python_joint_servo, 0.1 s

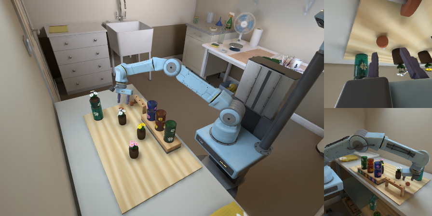R joints 64 63 26 52 -21 85 57, 518 -497 75, 30 32 -90, -73 69 0, 46. Torso joints 443. Base. Camera 790 405 762, -44 -65 -62, -85 52 6
arm.servo_j([1.119, 1.097, 0.446, 0.906, -0.368, 1.480, 0.986])
arm.gripper.move(0.046)
torso.move(0.443)
base.move(0.000, 0.000, 0.000)

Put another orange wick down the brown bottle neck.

arm.servo_j([1.155, 1.131, 0.478, 0.866, -0.345, 1.530, 0.922])
